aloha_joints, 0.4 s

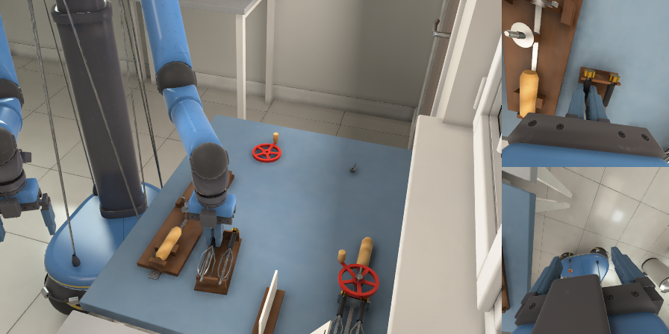R joints -11 29 80 0 -109 11, 588 -113 859, 0 0 -100, 0 -100 0, 94. L joints 7 33 60 0 -94 -29, 625 286 793, 0 0 -100, 37 93 0, 11. Torso joints 651. Camera 1436 212 1631, -77 15 -61, 19 98 0
[0.127, 0.582, 1.055, -0.002, -1.637, -0.502, 0.11, -0.200, 0.499, 1.402, 0.000, -1.902, 0.200, 1.00, 0.651]

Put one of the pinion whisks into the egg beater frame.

[0.129, 0.544, 1.265, 0.007, -1.809, -0.398, 0.00, -0.200, 0.499, 1.404, 0.000, -1.902, 0.200, 1.00, 0.651]
